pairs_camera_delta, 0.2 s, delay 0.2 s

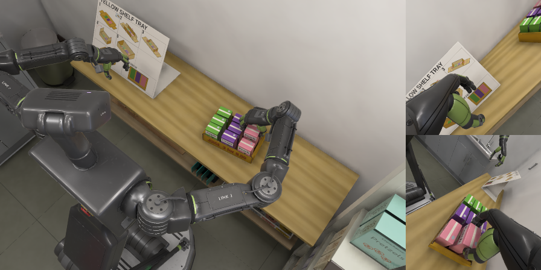R 191 -15 1346, 3 47 88, -87 -43 25, 51, tips 15 13 124, 24 78 125, 7 78 125, -10 43 56, -22 41 51. L -346 -257 1409, 1 47 88, -77 56 -29, 60, tips 15 -9 124, 23 -84 125, 6 -84 125, -10 -40 66, -21 -40 59. Base. Camera 2116, -1 -47 -88

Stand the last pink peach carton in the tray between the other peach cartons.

R: position x=+3 y=+21 z=+32 rotation rx=+0.1 ry=+0.1 rz=+0.0 grip=-15 thumb thumb_x=+0 thumb_y=+12 thumb_z=-1 index index_x=-1 index_y=-6 index_z=-1 middle middle_x=+0 middle_y=-6 middle_z=-1 ring ring_x=+0 ring_y=+0 ring_z=+0 little little_x=+0 little_y=+0 little_z=+0 | L: position x=+0 y=+0 z=+0 grip=+1 thumb thumb_x=+0 thumb_y=+0 thumb_z=+0 middle middle_x=+0 middle_y=+0 middle_z=+0 ring ring_x=+0 ring_y=+0 ring_z=-1 little little_x=-1 little_y=+0 little_z=-1 | base forward=+0 left=+0 turn_left=+0.0
